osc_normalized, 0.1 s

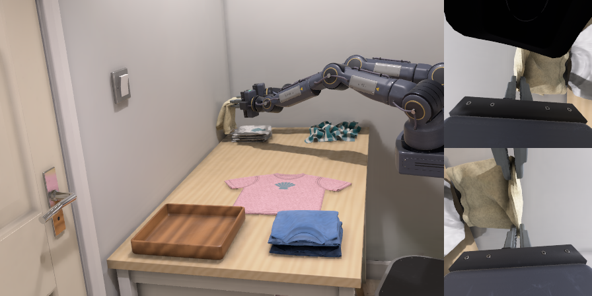R 906 -108 170, 97 24 -9, 8 2 100, 7. L 880 -4 172, 96 -26 -7, -8 -2 -100, 8. Base. Camera -216 1923 634, 50 -82 -28, -86 -50 -8

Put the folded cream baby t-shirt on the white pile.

[-0.056, -0.010, -0.013, -0.023, 0.050, -0.001, 1.00, -0.058, -0.011, -0.013, -0.022, 0.052, 0.000, 0.90, 0.000, 0.000, 0.000]
